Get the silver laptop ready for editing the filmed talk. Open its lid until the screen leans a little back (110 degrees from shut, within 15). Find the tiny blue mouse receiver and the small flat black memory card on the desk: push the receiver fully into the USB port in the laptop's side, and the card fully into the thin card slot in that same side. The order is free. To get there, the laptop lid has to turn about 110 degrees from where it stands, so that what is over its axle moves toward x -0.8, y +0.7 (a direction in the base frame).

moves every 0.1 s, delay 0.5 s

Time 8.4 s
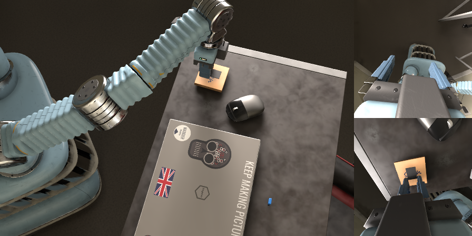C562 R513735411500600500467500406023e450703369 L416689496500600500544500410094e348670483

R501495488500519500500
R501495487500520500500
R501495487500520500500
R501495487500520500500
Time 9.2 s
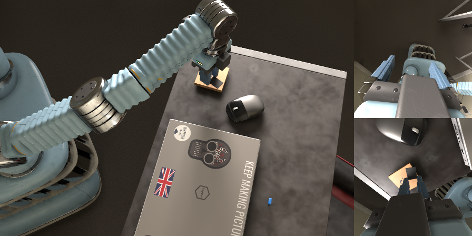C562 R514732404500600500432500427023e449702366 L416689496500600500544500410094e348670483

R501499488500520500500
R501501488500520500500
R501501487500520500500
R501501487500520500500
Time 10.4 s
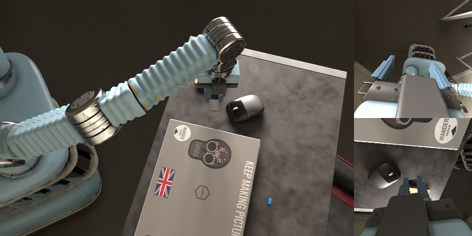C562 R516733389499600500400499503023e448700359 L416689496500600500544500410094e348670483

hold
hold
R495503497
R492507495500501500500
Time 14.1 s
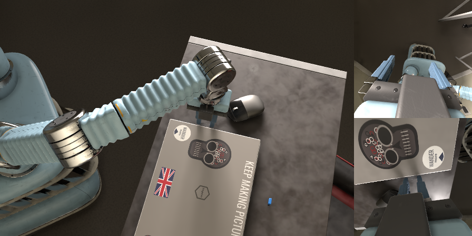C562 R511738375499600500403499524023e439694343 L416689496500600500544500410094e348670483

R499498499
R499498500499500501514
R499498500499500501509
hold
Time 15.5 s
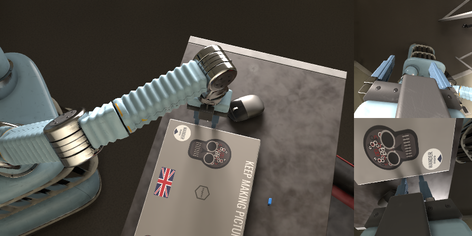C562 R511736374498600499403499525032e440694344 L416689496500600500544500410094e348670483

R511491481505517491500
R510491481505517491500e490495487
R511491481505517491500
R511491480505516491500
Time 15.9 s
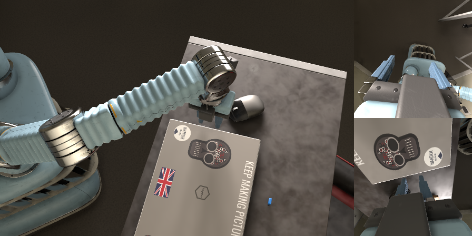C562 R514731371506600503407504538032e438693343 L416689495500600500544500410094e348670483

R511492481505517491500
R511492480505517491500
R510492480505517491500
R510492480505517491500
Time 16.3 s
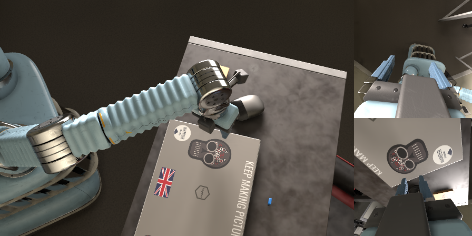C562 R519728363519598507420511559032e433690339 L416689496500600500544500410094e348670483

R510494479505517491500
R509496480505517491500
R508499480505517491500
R508501481504516491500
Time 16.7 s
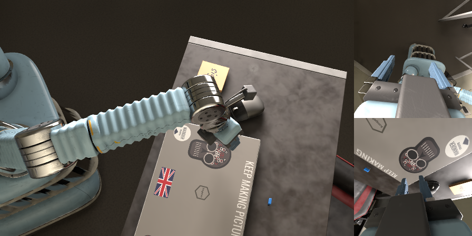C562 R524725355533594508438515577032e429688335 L416689495500600500544500410094e348670483

R508501484504514492500e491490509
R506501485503513494500e493487519
R505499486503512494500e494487522
R504499486503512494500e495490522
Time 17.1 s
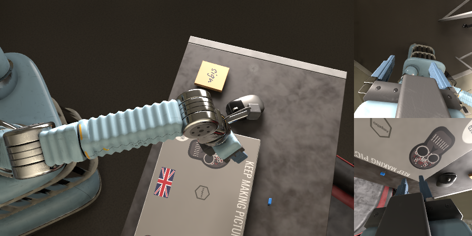C562 R528724347545589505460515591032e424685333 L416689495500600500544500410094e348670483

R504499485503512494500e497492522
R505500484503512494500e499493522
R505500482504513493500e501494524
R506500480504515492500e503496527
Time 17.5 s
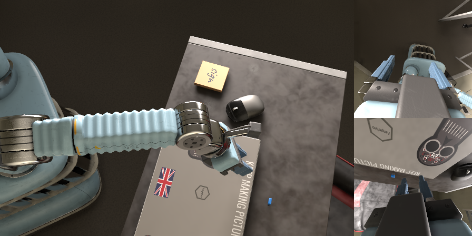C562 R532726340554584500480513597032e420681336 L416689495500600500544500410094e348670483

R507500479504516492500e506498527
R507502479503515492500e509501526
R507505481502512493500e511503521
R507508486502509495500e512506516
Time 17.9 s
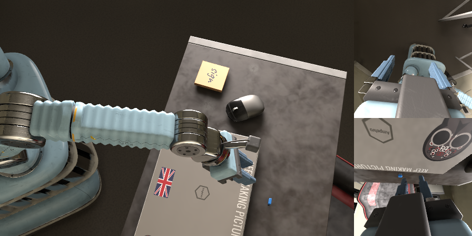C562 R534726334561579494498509600032e418677345 L416689495500600500544500410094e348670483

R507510491501506497500
R506511495
R503506498
R501501499
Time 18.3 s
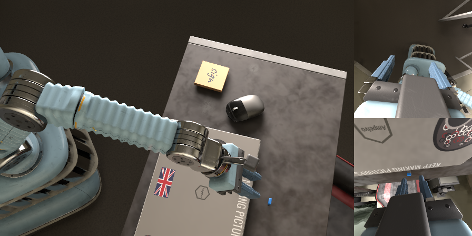C562 R537727327567573486519502598032e420676355 L416689495500600500544500410094e348670483

hold
hold
hold
R503502500500499500489
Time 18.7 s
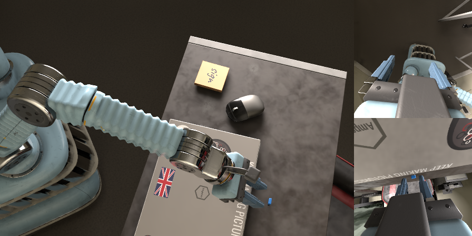C562 R540732323569571482525500597032e425679359 L416689495500600500544500410094e348670483

R506505500e511506504
R507507499e513508506
R506506498e511507505
R505504498e509506503
R504502500e507505504
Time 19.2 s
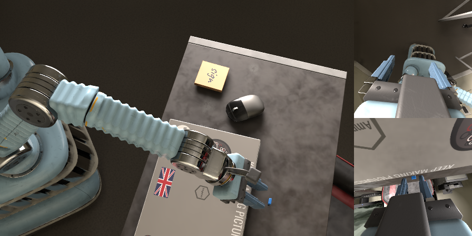C562 R541732323569571482525500597032e425679359 L416689495500600500544500410094e348670483

R502501500e506504504
Re504503504
R499498499500500500500
hold
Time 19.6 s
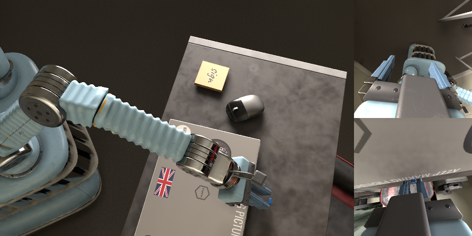C562 R544736323569571483525500597021e429681361 L416689495500600500544500410094e348670483

hold
R499498501500500500479
hold
hold
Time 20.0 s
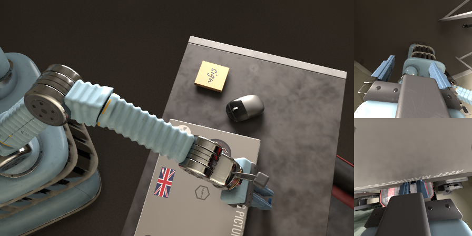C562 R545737322569571483525500597021e431683362 L416689495500600500544500410094e348670483

hold
R499497500
R499494500
R499490500
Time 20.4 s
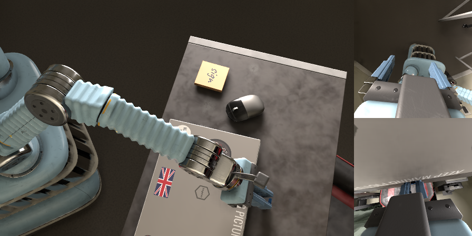C562 R545737322568571483524500597013e431683362 L416689495500600500544500410094e348670483

R499484500
R499482500
R499486500
hold
hold
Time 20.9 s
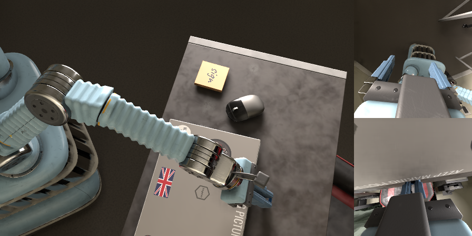C562 R545736322568571483524500597013e431683362 L416689495500600500544500410094e348670483

hold
R496497505498497503500
R492496510496494507500
R489494515494492509500
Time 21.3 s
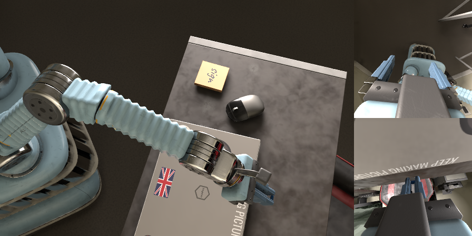C562 R545731322568571483524500597013e431682362 L416689495500600500544500410094e348670483

R488494516493491511500
R486493519492490513500
R485493521491488515500
R483492523490487517500
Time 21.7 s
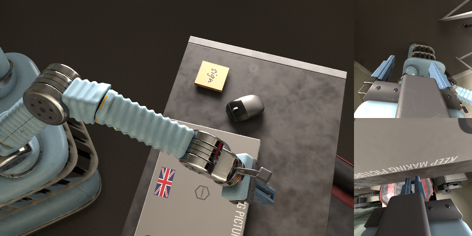C562 R545731323568572483523501597013e430682363 L416689495500600500544500410094e348670483

R482491523490486517500
R482491524490486517500
R482491524490486517500
R481492524490486518500
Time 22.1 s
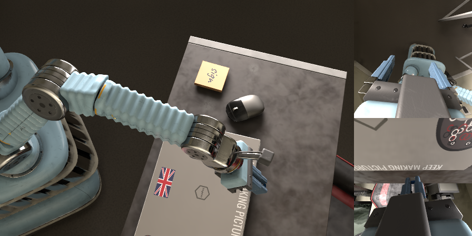C562 R540729329558580484510513599013e430682365 L416689495500600500544500410094e348670483

R481493523490486518500
R481494523489486518500
R482496523489486518500
R482498523490486517500
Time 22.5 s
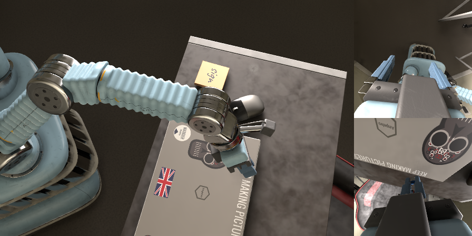C562 R533726339542589481486527595013e431683369 L416689495500600500544500410094e348670483

R482500522490486517500
R482502522490486517500
R482505522490486518500
R482506522489486518500
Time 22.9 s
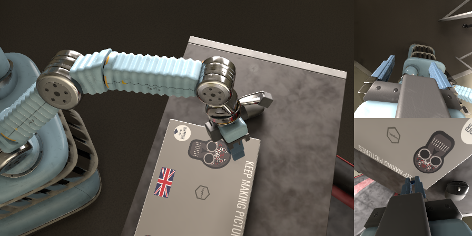C562 R526724348524594474461534586013e434686374 L416689496500600500544500410094e348670483

R483506522489486517500
R482506522490487517500
R483506521490487517500
R484506521490487517500
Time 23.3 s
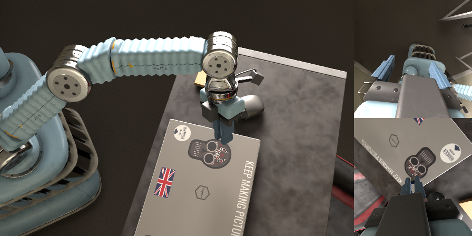C562 R519724357508593464437533571013e437690380 L416689496500600500544500410094e348670483

R485505520490487516500
R486504517491489514500
R487503515492490512500
R489502513494491511500
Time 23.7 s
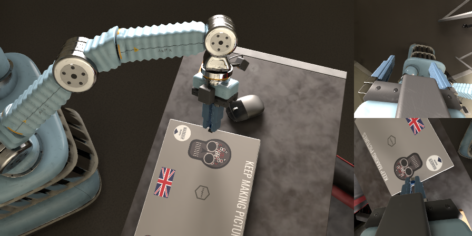C562 R512727366495587451418525552013e437693389 L416689496500600500544500410094e348670483

R492502511495493509500
R495501507497496505500
hold
hold
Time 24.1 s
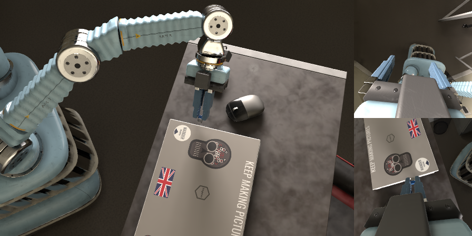C562 R507729374487577437406511534013e436696397 L416689496500600500544500410094e348670483

hold
hold
hold
R499499498
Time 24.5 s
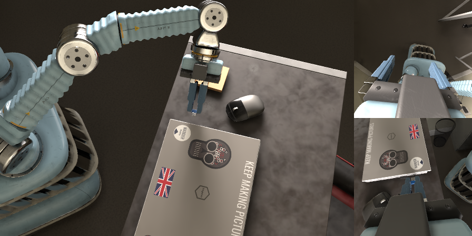C562 R504731379484570430403501524013e435697401 L416689496500600500544500410094e348670483

hold
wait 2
R499504499
R499509498
R498511496
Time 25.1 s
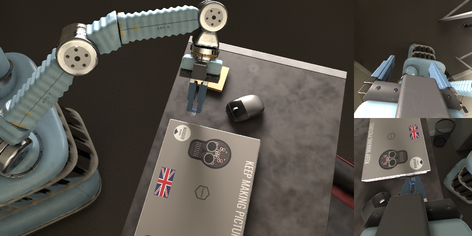C562 R503731378484570430403501524013e435697401 L416689496500600500544500410094e348670483

R498510495
R498506495
R498503496
R499500496
